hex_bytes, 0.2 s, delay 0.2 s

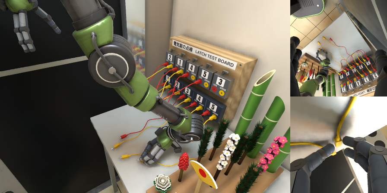R -2 568 406, -70 66 -27, 6 -32 -95, 14, tips 0 -16 145, 12 15 147, -12 16 146. L -343 147 573, 21 97 9, 21 -14 97, 126, tips 0 75 145, 12 -74 147, -12 -74 147. Base. Camera 1370, 0 56 83, 100 0 0

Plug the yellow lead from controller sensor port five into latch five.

801804804800800800FB58008098008007FA7F98007CC7F5804803801800800800000800800800800800800800800800800800800
